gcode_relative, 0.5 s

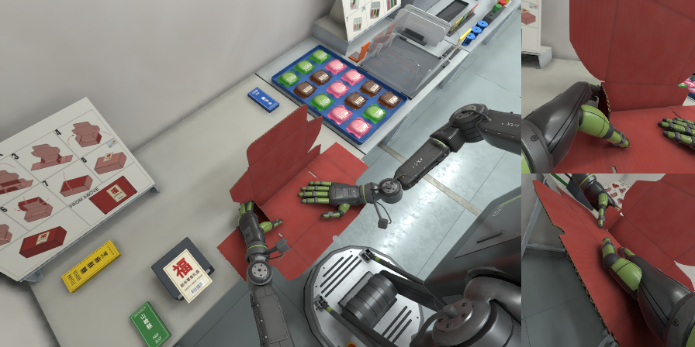R 376 29 726, 30 29 -91, 64 65 42, 42, tips 74 92 59, 26 144 95, 3 155 100, -19 146 97, -40 124 84. L 473 213 803, 26 -77 -59, -96 -12 -25, 96, tips 23 9 124, 20 -105 124, 4 -107 125, -12 -107 122, -28 -105 102. Base. Camera 249 422 1597, 37 -31 -87, -64 -77 0

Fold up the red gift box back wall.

T1 G91 G1 X1.1 Y1.0 Z9.2 A0.3 B-0.1 C0.1 S31.0
T1 M100 (index) 0.2 1.2 0.0
T1 M100 (middle) 2.2 -0.7 0.3
T1 M100 (ring) 1.5 0.8 -1.5
T1 M100 (little) 0.0 -1.2 1.1
T2 G91 G1 X0.4 Y-0.1 Z-0.2
T2 M100 (thumb) 4.5 2.7 -0.3
